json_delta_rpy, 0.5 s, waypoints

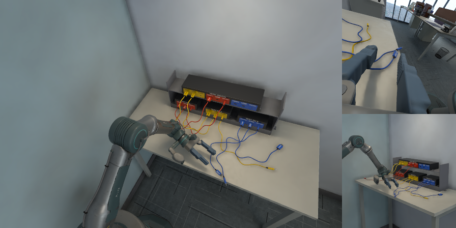R 519 -278 54, -35 -87 -34, -93 37 0, 52. Base. Camera 125 -372 945, 54 34 -77, 38 -91 -13

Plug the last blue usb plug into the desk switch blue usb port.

{"arm": {"position": {"x": -14.3, "y": -17.7, "z": -0.6}, "rotation": {"roll": -0.1, "pitch": -0.4, "yaw": -3.3}}}
